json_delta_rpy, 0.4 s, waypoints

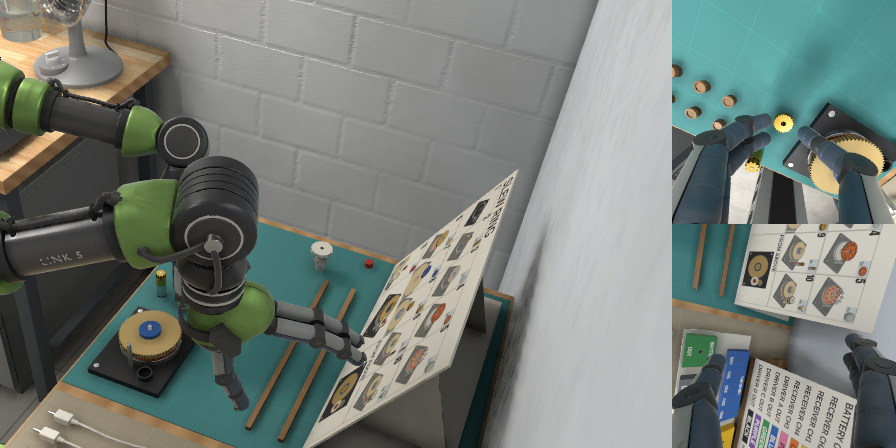R 640 -47 234, 59 19 -78, 75 23 62, 126, tips 0 -75 146, 12 74 147, -12 74 147. L 402 213 39, 0 0 -100, 34 -94 0, 28, tips 0 24 146, 12 -22 147, -12 -22 147. Camera 736 -551 854, -11 77 -62, 97 23 11

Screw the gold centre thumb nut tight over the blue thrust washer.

{"right": {"position": {"x": -0.5, "y": -0.2, "z": 0.1}, "index": {"index_x": 0.0, "index_y": -0.1, "index_z": 0.0}, "middle": {"middle_x": 0.0, "middle_y": -0.1, "middle_z": 0.0}}, "left": {"position": {"x": 0.0, "y": -0.9, "z": -21.1}, "rotation": {"roll": 0.0, "pitch": -0.2, "yaw": 0.4}, "thumb": {"thumb_x": 0.0, "thumb_y": 0.3, "thumb_z": 0.2}, "index": {"index_x": 0.0, "index_y": 0.5, "index_z": 0.3}, "middle": {"middle_x": 0.0, "middle_y": 0.4, "middle_z": 0.4}}}
